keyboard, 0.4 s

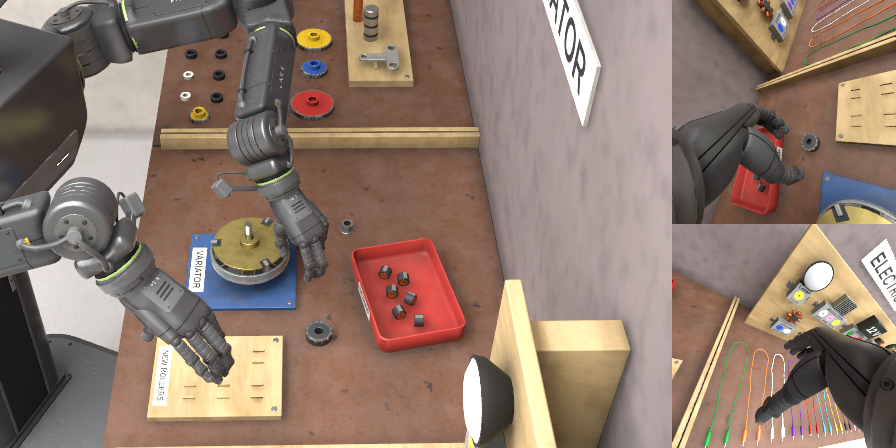R -156 893 713, 0 100 0, 92 0 -39, 81, tips 13 -10 103, 18 89 104, 3 90 105, -11 90 102, -24 88 86. L -44 1107 1049, -1 100 1, -69 -1 73, 49, tips 13 -8 104, 20 -70 105, 6 -70 105, -8 -34 55, -18 -33 50. Base. Camera 1235, 1 70 71, 100 -1 0

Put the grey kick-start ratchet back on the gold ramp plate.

L> d19 f51 s22 e1
